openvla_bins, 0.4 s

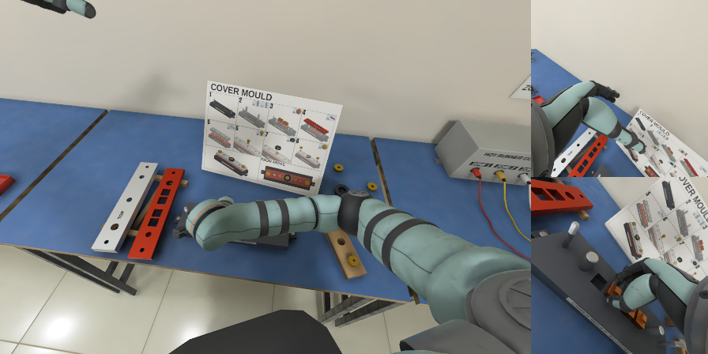R -105 115 600, -3 61 79, 8 -79 61, 17, tips 14 25 104, 21 54 105, 5 54 104. L -209 -184 233, 60 -12 79, 73 50 -47, 81, tips 13 10 103, 18 -89 104, 3 -89 105. Base. Head -16 45. Camera 580, 3 -63 -77

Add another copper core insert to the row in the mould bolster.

127 125 125 128 128 128 13 126 102 139 131 139 132 129 139 133 128 128 128 128 128 128 255 128 128 128 128 128 128 128 128 128 128 128 128 128 128
